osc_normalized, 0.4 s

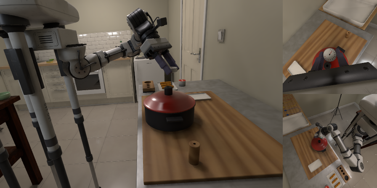R 657 -231 233, 47 -43 -77, -68 -73 -1, 38. Camera 546 -765 345, 0 94 -34, 100 -3 -7

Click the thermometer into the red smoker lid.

[-0.024, 0.241, -0.030, 0.000, 0.000, 0.000, 0.50]
